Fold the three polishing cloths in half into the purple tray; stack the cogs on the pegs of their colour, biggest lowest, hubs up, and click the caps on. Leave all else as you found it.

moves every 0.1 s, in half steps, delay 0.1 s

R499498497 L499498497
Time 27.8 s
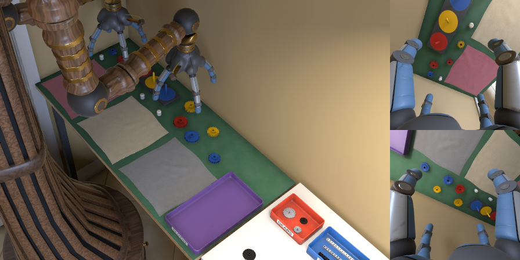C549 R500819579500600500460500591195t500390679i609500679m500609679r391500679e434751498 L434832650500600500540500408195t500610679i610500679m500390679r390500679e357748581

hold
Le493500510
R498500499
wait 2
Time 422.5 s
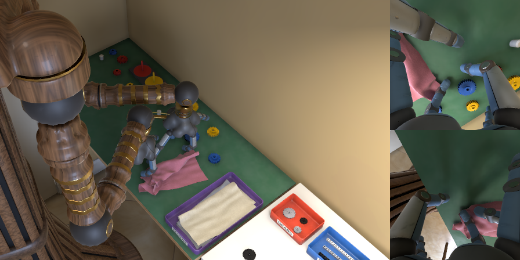C549 R457872531488599505589513455046t500468679i646500658m499534679r354500657e441794427 L495871562491599511429486570044t500532679i646500658m500468679r354500657e397794549

R484502510m502496500 L488500512
R484502510 L486502511
R483500512 L486500511
R483500512m502497499 L486498511
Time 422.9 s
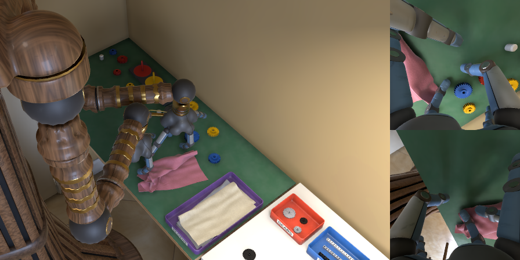C549 R454872533488599505589513455045t500468679i646500658m499532679r354500657e440794428 L492872565491599511429486570044t500532679i646500658m500468679r354500657e395794544

R487502509 L488498512
R487500509 L489500510
R487500509 L487500509
R488500507 L491500500
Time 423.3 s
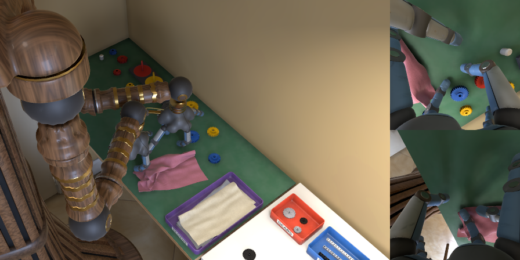C549 R451872536488599505588513455042t500468679i646500658m501530679r354500657e439795430 L490872568491599511429486569044t500532679i646500658m500468679r354500657e394794539

Rm501500500 L497500492
Rm500500501
hold
Rm500501501
hold
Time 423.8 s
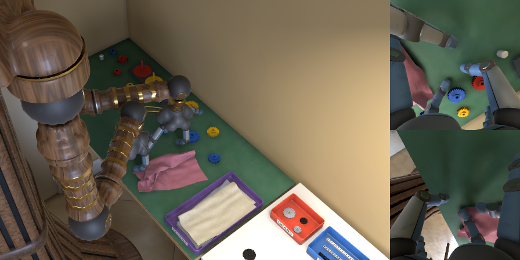C549 R451872536488599505588513455042t500468679i646500658m501530678r354500657e439795430 L489872570491599512429486569044t500532679i646500658m500468679r354500657e394794537

Rm499502501
hold
Rm499503501
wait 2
Rm499503501 L498492490495502496500
L495484491492502494500
Rm499502501 L497474488487502489500
Rm500501501 L498470490486502487500
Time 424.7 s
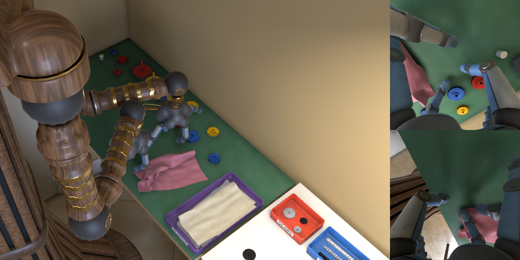C549 R450872537488599506588513455045t500468679i646500658m500533679r354500657e439795431 L489869570495600507429491570044t500532679i646500658m500468679r354500657e393794534

L500468491486502487500
Rm500499500 L503470495486500487500
Rm500498500 L504472495488500488500
L503476493490500489500
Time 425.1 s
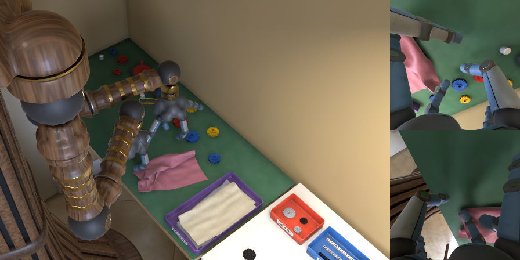C549 R450872537488599506588513455047t500468679i646500658m500534679r354500657e439795431 L489864568504600498429504571044t500532679i646500658m500468679r354500657e392793526

Rm500497500 L503482495491500491500
L500488496494500495500
Rm500497499 L499492497
Rm500496499
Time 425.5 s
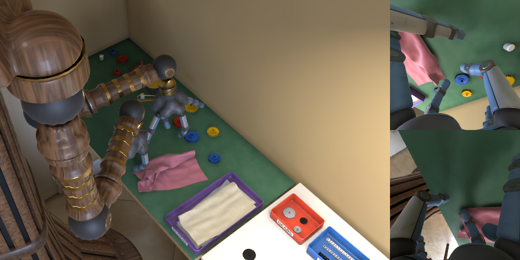C549 R450871537488599505588513455046t500468679i646500658m500534680r354500657e439795431 L491859567511599491430514570044t500532679i646500658m500468679r354500657e391793523

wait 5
R497502501
R497504501
R496504498m501498500
R490504493m501499500
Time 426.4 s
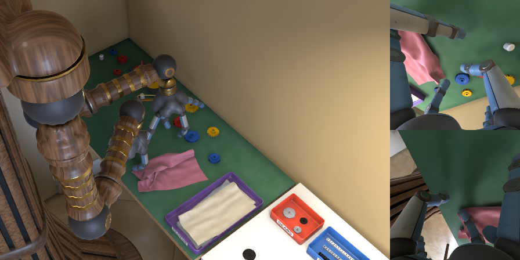C549 R450872537488599505588513455043t500468679i646500658m499531679r354500657e439795431 L491859567511599491430514570044t500532679i646500658m500468679r354500657e391793524

R485502490m501499500
R484502488
R485502486
R485502486m497500500
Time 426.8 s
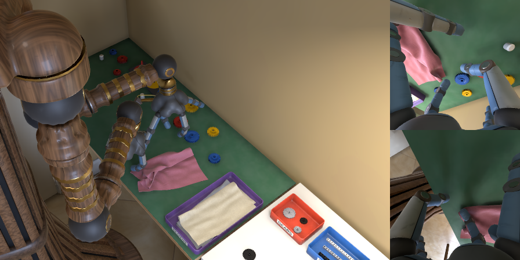C549 R448872536488599506589513456043t500468679i646500658m502531678r354500657e440794429 L491859567511599491430514570044t500532679i646500658m500468679r354500657e391793524

R485502486m497501501
R485502486m496502501
R485504484
R485504484m496503501
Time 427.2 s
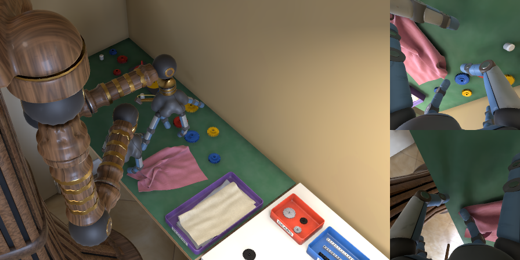C549 R445872533488599506589513456042t500468679i646500658m502530678r354500657e440794426 L491859567511599491430514570044t500532679i646500658m500468679r354500657e391793524

R485504486m495503502
Rm494504502
R494504495
R495504496m493504502
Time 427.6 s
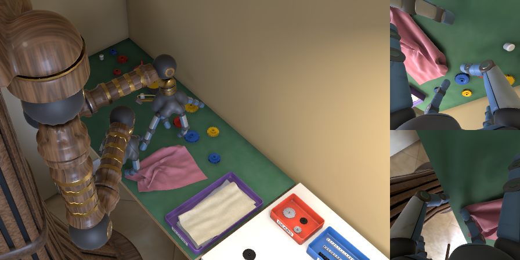C549 R443872531488599506589513456042t500468679i646500658m502530678r354500657e441794424 L491859567511599491430514570044t500532679i646500658m500468679r354500657e391793524

Rm493504502
Rm493505502
Rm493505502
Rm493505502
Rm493505502
Rm493506502
R498500495 L505490504
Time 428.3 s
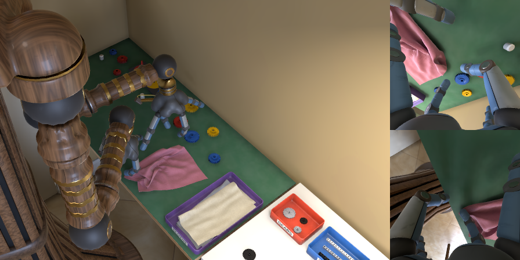C549 R443872531488599506589513456043t500468679i646500658m500530678r354500657e441794424 L491859567511599491430514570044t500532679i646500658m500468679r354500657e391793524

R497494492 L511480510
R499486493498504499500 L517468515501498498500e510504534
R499480493m500502501 L524460520e512504548
R503478488497502496500m505497499 L522460519
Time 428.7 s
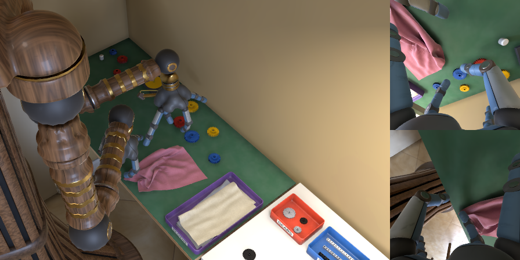C549 R443870530488599505588513454048t500468679i646500658m494536680r354500657e441794423 L494854569511599492429514569044t500532679i646500658m500468679r354500657e393793528

R511480481496502494500 L518466518
R520484472496504494500m504496499 L513476511
R528486465495504491500 L507482508
R533488458494502490500 L506486505
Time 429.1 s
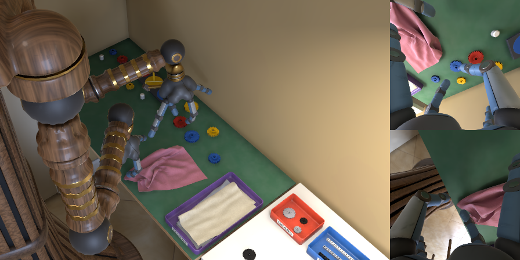C549 R447866525493600503587508452045t500468679i646500658m499532679r354500657e441794420 L498848573511599492429514570044t500532679i646500658m500468679r354500657e394794540

R537490456495502491500 L506490501
R540492459495504491500 L503494499
R542496463492506489500e510496483 L502494496
R545498466492508489500 L501496494
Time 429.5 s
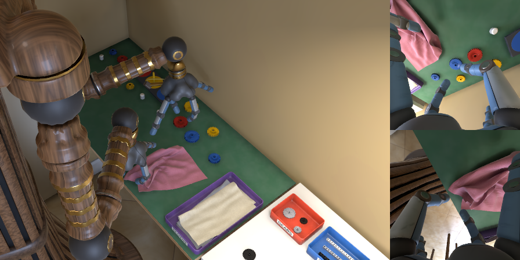C549 R456864516500600499586500450044t500468679i646500658m500532679r354500657e442792413 L499846573511599492429514569044t500532679i646500658m500468679r354500657e395794544

R546500469494508490500 L501498494
R545500471494508488500 L500498491
R539500474494506490500 L500498491
R530500479495504493500 L499500493
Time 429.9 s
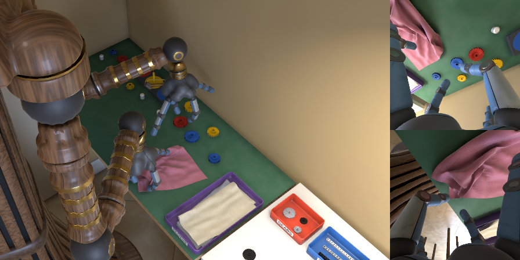C549 R466864509507600494583491445044t500468679i646500658m500532679r354500657e444792410 L500845572511599492429514569044t500532679i646500658m500468679r354500657e395794544

R520502485496502494500 L498500495
R511500492
hold
hold
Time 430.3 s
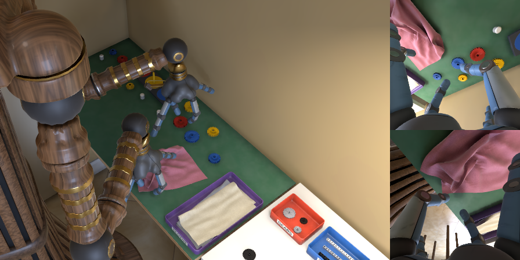C549 R471864506510599492582487444044t500468679i646500658m500532679r354500657e444792410 L500846571511599492429514569044t500532679i646500658m500468679r354500657e395794543

hold
R496502503t500505500m500495500
R494504504499498497500t500511500m500489500
R493504505499494497500t500503499m500497499
R492504507499492497500t500507497i498500501m500490496r503500503
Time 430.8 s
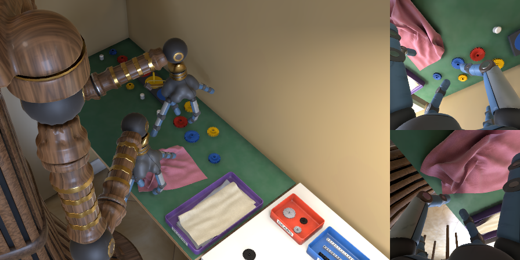C549 R470865506511599492582486444035t500473679i646500658m500528680r354500657e444792410 L500846571511599491429514569044t500532679i646500658m500468679r354500657e395794543

R494504508499492497500t500505500i500500499m500495500r500500501
R494506508501494498500t500503501i501500499m500497501
R493508505501494498500t500503501m500498501r499500499
R494508504t500504498i500500501m500494497r501500500
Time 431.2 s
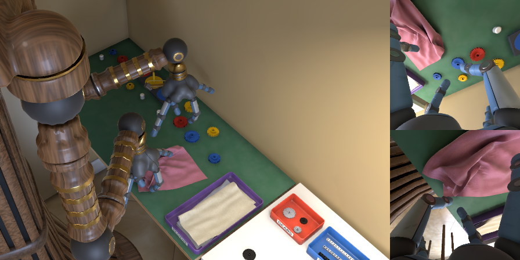C549 R469866508513599492585485449022t500479678i644500659m500521678r354500658e444792411 L500846571511599491429514569044t500532679i646500658m500468679r354500657e395794543

R495508502t500502500i500500501m500498500r499500499
R495508502t500503498i498500501m500496498r499500499
R496510500t500506497i496500504m500492496r501500500
R496510500t500499501i501500499m500501501r496500496
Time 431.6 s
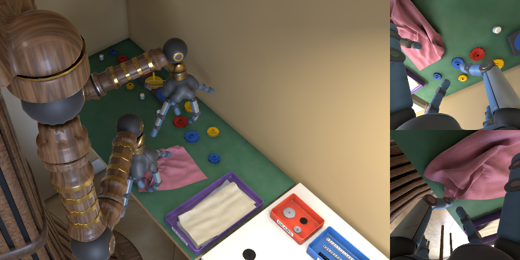C549 R468868509514599492586484451015t500482678i645500659m500517678r357500661e444792412 L500846571511599491429514569044t500532679i646500658m500468679r354500657e395794543

R496508500e507500503
R497508501r492500492
R497506501r495500496
R498504499r495500496
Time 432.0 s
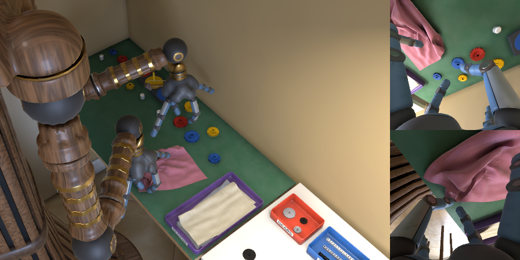C549 R468870509514599492586484451016t500482679i645500658m500517678r358500661e444792412 L500846571511599492429514569044t500532679i646500658m500468679r354500657e395794543

hold
hold
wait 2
R498500499
R498502499
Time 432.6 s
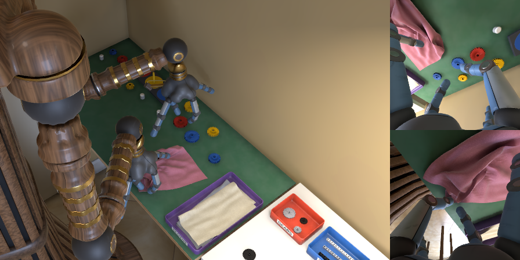C549 R468871509514599492586484451017t500481679i645500658m500518679r355500659e444792412 L500846571511599491429514569044t500532679i646500658m500468679r354500657e395794543

R498502499
R498502499
R498502499
R502504496
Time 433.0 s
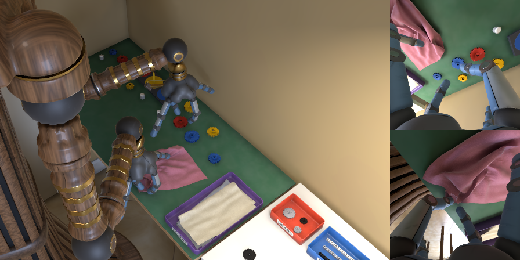C549 R468872509514599492586484451017t500481679i645500658m500518679r355500659e444792412 L500846571511599491429514569044t500532679i646500658m500468679r354500657e395794543

R505504489
R510504485
R510502483
R511502481
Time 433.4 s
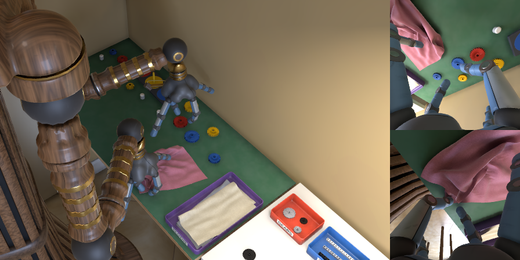C549 R469872508513599493586485451017t500481679i645500658m500518679r355500659e444792411 L500846571511599491429514569044t500532679i646500658m500468679r354500657e395794543

R510502483
R510502480
R510502480
R510502483
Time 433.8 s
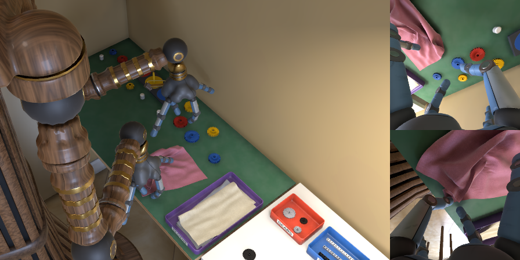C549 R471872505513599493586485451017t500481679i645500658m500518679r355500659e445791408 L500846571511599491429514569044t500532679i646500658m500468679r354500657e395794543

R510502483
R510502483
R510502483t500500499
R510502483
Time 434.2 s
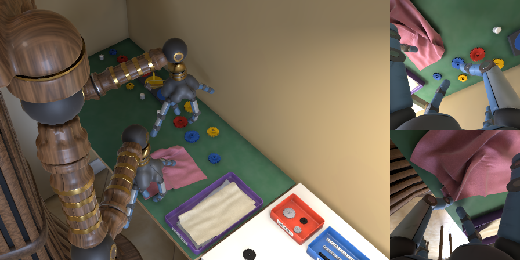C549 R473872502513599493586485451017t500481679i645500658m500518679r355500659e445790405 L500846571511599491429514569044t500532679i646500658m500468679r354500657e395794543

R510502483
R510500485
R508500484
R508500484
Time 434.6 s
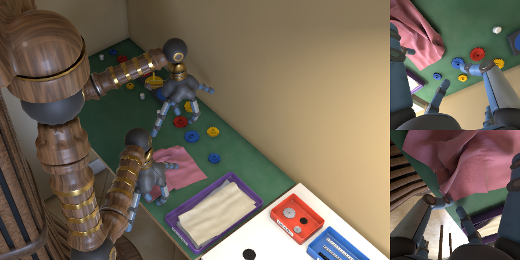C549 R475872498514599492586484451017t500481678i645500658m500518679r355500659e445790403 L500846571511599491429514569044t500532679i646500658m500468679r354500657e395794543

R510502485t500500501
R509502486
R510502485t500501501
R510502483
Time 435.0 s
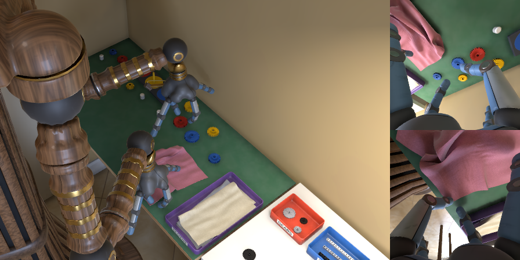C549 R477872496513599493586485451018t500481679i645500658m500518679r355500659e446789400 L500846571511599491429514569044t500532679i646500658m500468679r354500657e395794543

R510502480
R509502482
R510502483
R508502488
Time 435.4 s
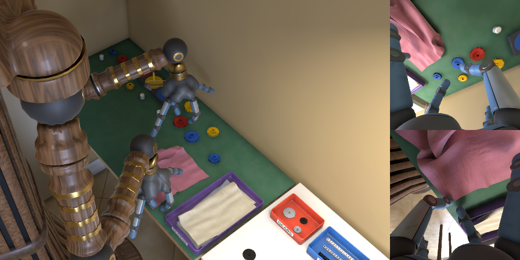C549 R479872492513599493586485451017t500482679i645500658m500518679r355500659e446788398 L500846571511599491429514569044t500532679i646500658m500468679r354500657e395794543

hold
R499502497
hold
hold
Rt500500499
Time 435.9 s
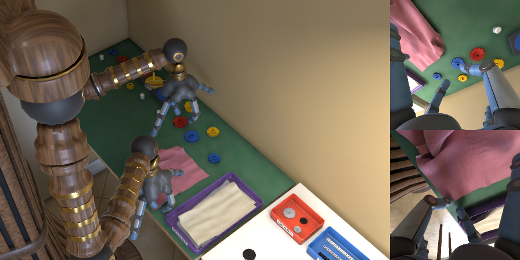C549 R480872491513599492586485451017t500482679i645500658m500518679r355500659e446788397 L500846571511599492429514569044t500532679i646500658m500468679r354500657e395794543

hold
R498496499t500494499m500506500 L500496500
R494484504501498503500t500489500m500510500 L500492500
R487474514502498505500t500494500m500506500 L504490497
R481470522502500505500t500493501m500508501 L507488495502498501500
R475472530502500505500t500495501m500507501 L507488495503498504500
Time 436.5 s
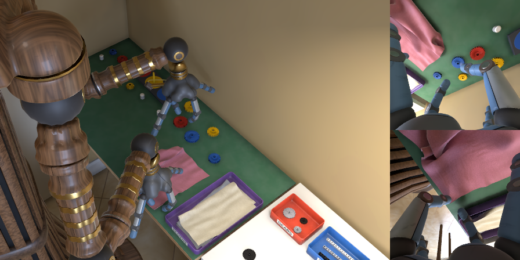C549 R479869492511599493586487451032t500473678i645500658m500525678r355500659e445788397 L501844571511599492429514569044t500532679i646500658m500468679r354500657e395794545

R468478535502500505500e500508522 L509488491503498504500
R464482538504500506500t500498500 L512490488503496504500
R465484541504500506500 L512492484
R465486541502500505500 L514494480503498504500
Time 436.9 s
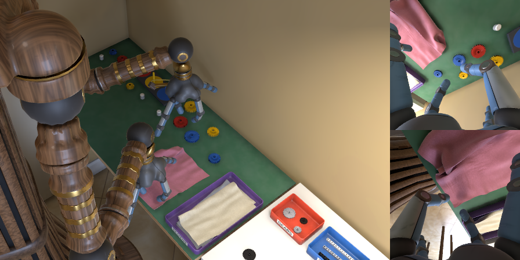C549 R472864500507600496587492451044t500468679i645500658m500532679r355500659e445790402 L503842569509599494427510568044t500532679i646500658m500468679r354500657e397794553

R463490540503500504500 L516496476505496504500
R463492540505500504500 L516498472506494505500e526490548
R466492539504500506500 L515500469505494507500
R473490534502500505500 L508506470504494506500
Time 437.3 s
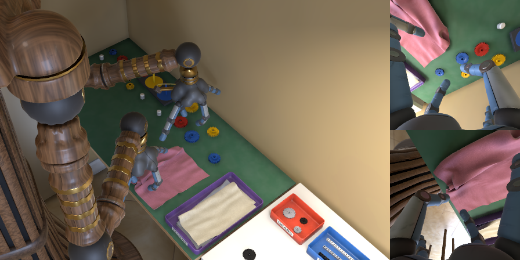C549 R464862509504600498587496451044t500468679i645500658m500532679r355500659e443792409 L507841564505600498425505566044t500532679i646500658m500468679r354500657e401792562

R482490524503500504500 L497514470503496504500
R488488516 L483522470502496501500
R494486508 L472530471500496500500
R500484504 L466532473
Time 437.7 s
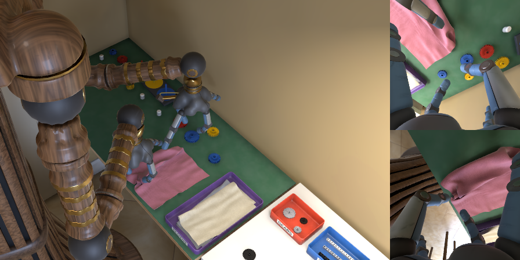C549 R460859516501600499587499451044t500468679i645500658m500532679r355500659e442793413 L506845558501600501422500563044t500532679i646500658m500468679r354500657e403792562

R503484504 L468528478500498500500
R503488504 L476522482502498501500
R502492501e506500505 L482516487502498501500
R500494500 L488510492
